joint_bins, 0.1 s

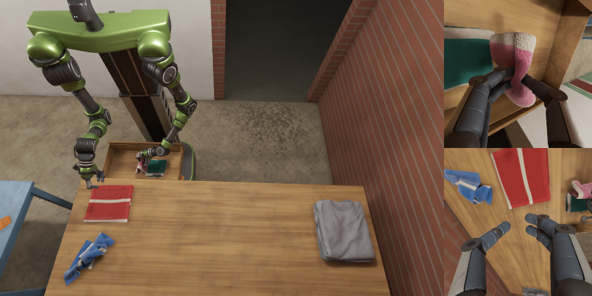R joints -15 -6 134 -20 -80 -157, 478 -160 1109, 21 0 -98, -96 21 -21, 24, tips 0 -21 145, 12 20 146, -12 20 147. L joints -41 -21 78 96 -48 59, 202 -66 774, 0 -54 -84, -4 -84 54, 3, tips 0 11 145, 12 -9 145, -12 -9 145. Torso joints 764. Base. Camera 895 474 2293, -46 2 -89, 3 100 0

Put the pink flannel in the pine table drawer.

128 128 128 128 128 128 49 128 128 128 128 128 128 128 128 128 138 128 123 126 119 122 0 128 128 128 128 128 128 128 128 128 128 128 128 128
